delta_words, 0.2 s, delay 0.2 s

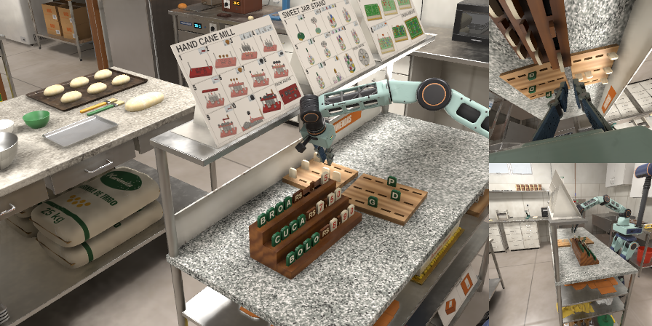R 252 839 1567, 27 85 45, -81 -6 58, 15. Base. Camera 1046, -2 48 88, 100 4 0

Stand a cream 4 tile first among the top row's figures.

R right 17 down 26 away 95 tipaway 2 ccw 26 tipright 2 B500500500
